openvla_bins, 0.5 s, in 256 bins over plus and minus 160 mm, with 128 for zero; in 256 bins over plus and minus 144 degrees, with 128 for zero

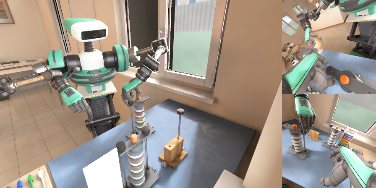R -271 80 710, 29 76 58, 67 26 -69, 49, tips 15 3 124, 15 90 125, 6 44 75, -10 40 66, -22 39 59. L -51 37 740, 5 91 41, 99 -8 6, 23, tips 16 -20 124, 14 -74 125, 6 -43 69, -10 -41 60, -21 -39 54. Base. Camera 583, -5 -91 -41

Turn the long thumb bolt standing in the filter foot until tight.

128 128 128 128 128 128 129 128 128 128 128 128 128 128 128 128 128 128 128 128 128 128 127 127 129 126 87 110 66 128 128 128 128 128 128 128 128 130 128 127 131 128 128 129 128 128 128
